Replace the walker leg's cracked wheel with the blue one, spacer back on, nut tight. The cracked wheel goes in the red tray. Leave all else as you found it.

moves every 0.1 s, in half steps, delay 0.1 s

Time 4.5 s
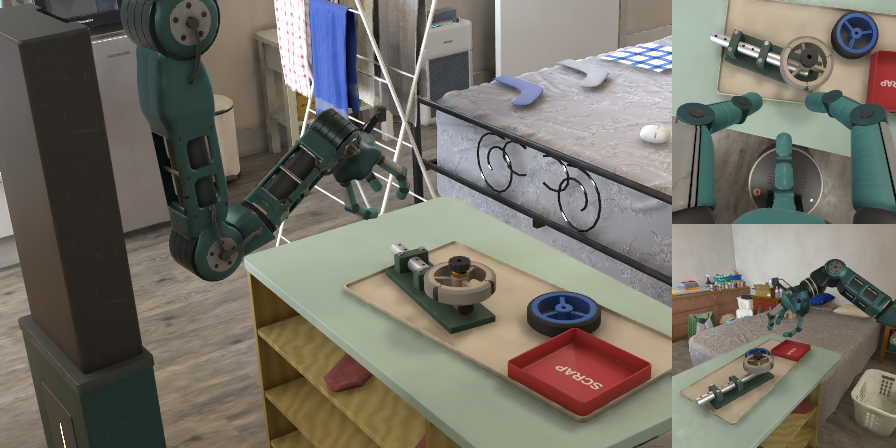C524 R511676676541583538527528408049t500467653i528516653m472516653e443664606

R528448478
R519464484500502503500
R511480491
R505492496
hold
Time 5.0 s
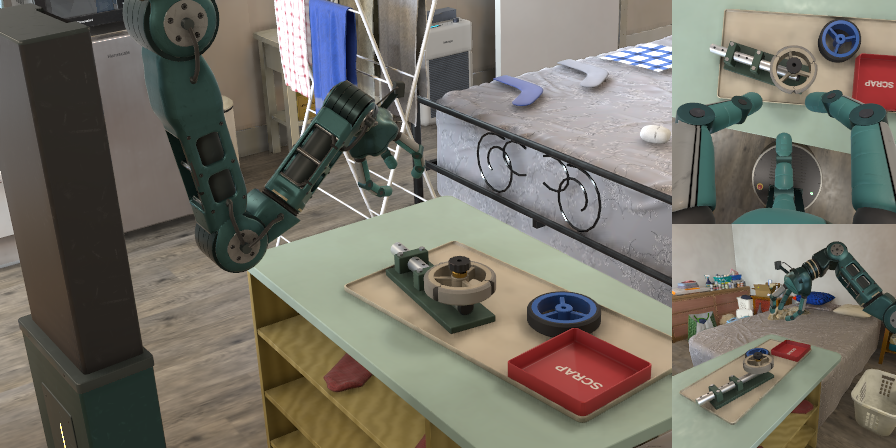C524 R515668673540584537525529408049t500467653i528516653m472516653e450663609

hold
hold
R500508500e498508499
R500522500e498522499
R500536500e498536499
R500548500e497542498
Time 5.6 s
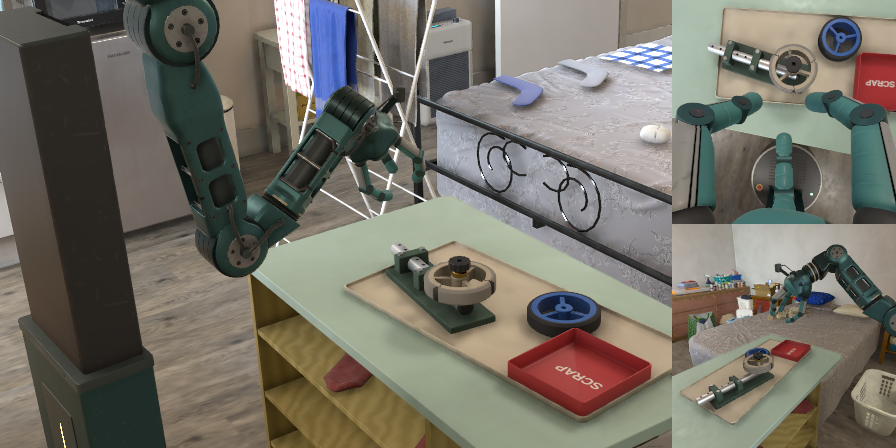C524 R515672673540584537525529408049t500467653i528516653m472516653e449667609

R500554500e493544495
R500548500e497542498
R500540500e500542500
R500538500e502542501
R500542500e498542499
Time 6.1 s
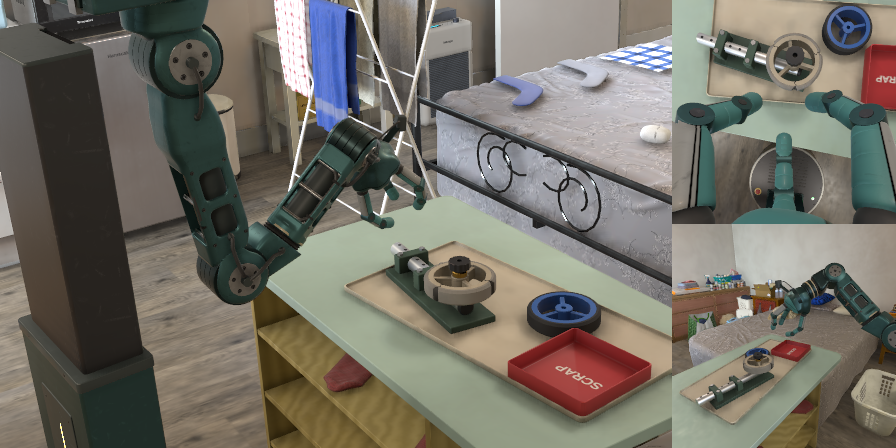C524 R515685673540584537525529408049t500467653i528516653m472516653e449679608

R500540500e500540500
R500540500e500540500
R500538500e500542500
R500540500e500542500
R500540500e502542501
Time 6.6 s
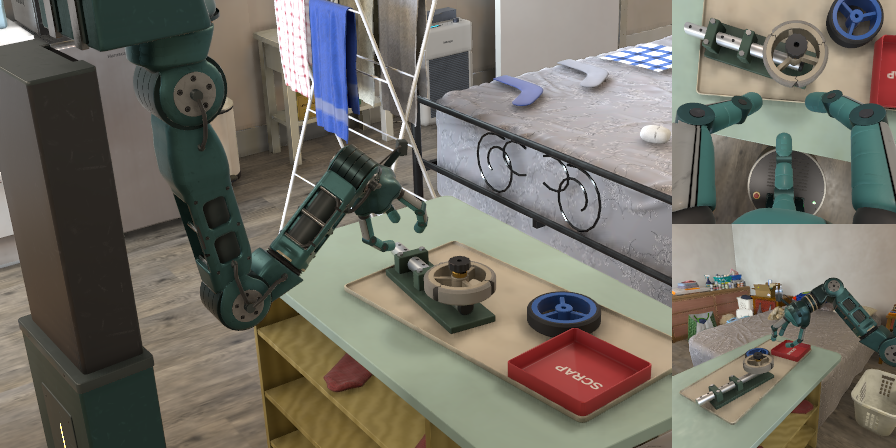C524 R515696673540584537525529408049t500467653i528516653m472516653e449690608

R500532500e505542503
R500518500e507530505
hold
hold
hold
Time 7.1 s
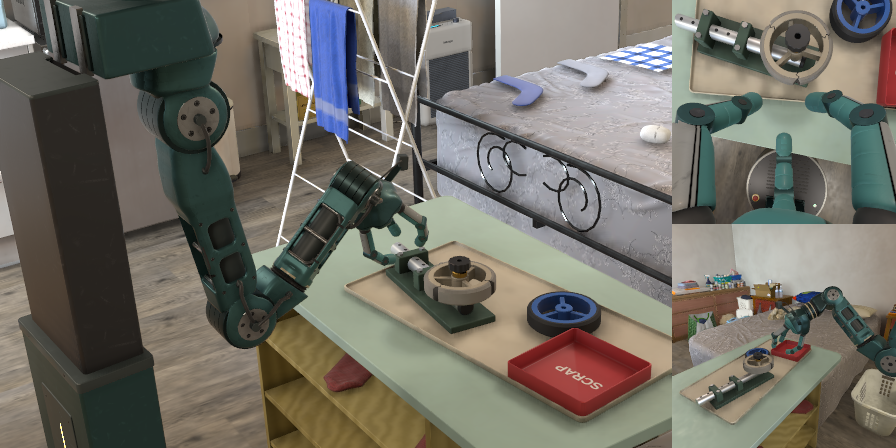C524 R515700673540584537525529408049t500467653i528516653m472516653e450696609

hold
hold
B504500500
B517500500
B533500500
B545500500
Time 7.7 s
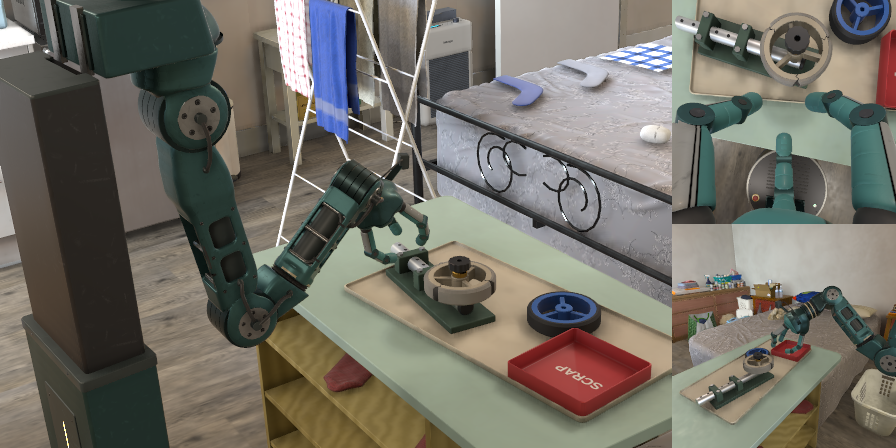C524 R518699674541583537525529408049t500467653i528516653m472516653e455696613

B548500500
R507504505 B543500500
B531500500
B514500500
hold
